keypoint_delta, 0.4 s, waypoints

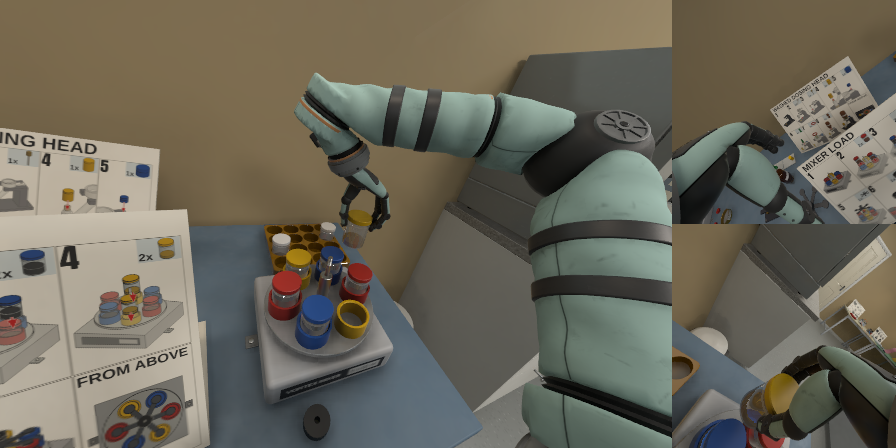R 84 196 372, -1 100 1, 99 1 17, 38, tips 12 11 104, 18 62 105, 4 62 105. L -389 -40 -17, 0 100 0, 59 0 -80, 81, tips 13 10 103, 18 -89 104, 3 -90 105. Base. Head -38 15. Camera 415, 10 49 87, 98 -19 0

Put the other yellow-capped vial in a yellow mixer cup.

R507505408517500509489499485t501515498i500490498m500495499 L499500500 B500500500
